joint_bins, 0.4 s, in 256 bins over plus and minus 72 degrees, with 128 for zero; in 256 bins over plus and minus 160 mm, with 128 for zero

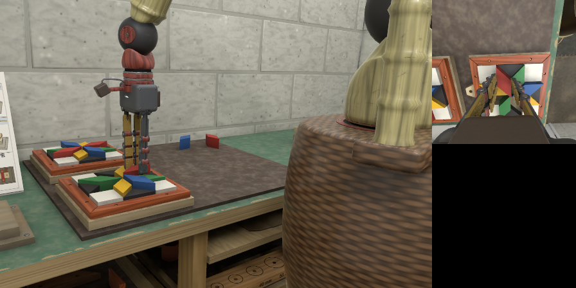R joints -22 18 39 96 0 26 123, 524 194 943, 0 0 -100, -98 18 0, 34. Torso joints 343. Base. Camera -138 673 1186, 65 -73 -23, -74 -67 5

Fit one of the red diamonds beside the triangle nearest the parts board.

128 128 128 128 128 128 128 85 128 128 128 128
